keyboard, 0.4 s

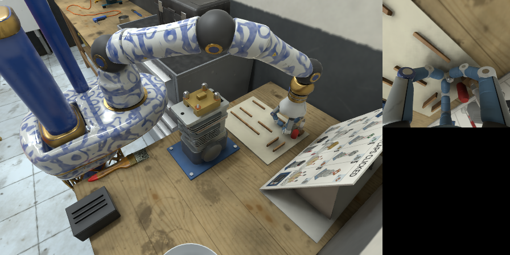R 334 609 548, 0 100 0, 71 0 -70, 14, tips 0 -14 130, 15 7 132, -14 6 132. Base. Camera 622, -3 73 68, 100 4 0

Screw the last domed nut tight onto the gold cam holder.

> a7 f1 w5 e14 x14
